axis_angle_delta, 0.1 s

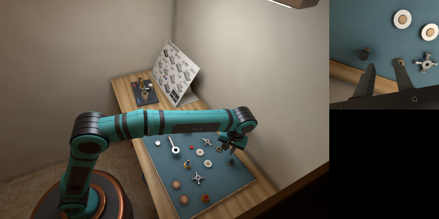R 722 -445 93, 0 1 -100, -34 94 1, 33. Camera 214 -563 825, 46 51 -73, 74 -67 0

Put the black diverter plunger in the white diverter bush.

position: 0.2 -3.7 -0.5; rotation: -0.13 -0.05 0.99 3.0
